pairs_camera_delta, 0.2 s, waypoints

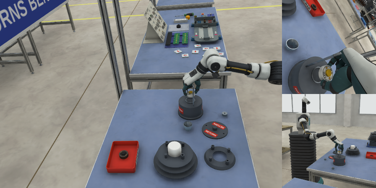R 264 -7 1369, 9 72 69, -98 20 -7, 24, tips 15 20 124, 15 72 125, 7 45 63, -10 43 56, -22 42 51. Base. Camera 923, -12 -82 -56

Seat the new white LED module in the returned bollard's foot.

position x=+2 y=+10 z=+7 rotation rx=+0.2 ry=+0.4 rz=+0.7 grip=-15 thumb thumb_x=+2 thumb_y=+22 thumb_z=-6 index index_x=+3 index_y=-23 index_z=-6 middle middle_x=+0 middle_y=-1 middle_z=+1 ring ring_x=+0 ring_y=+0 ring_z=+0 little little_x=+0 little_y=+0 little_z=+0 | base forward=+0 left=+0 turn_left=+0.0
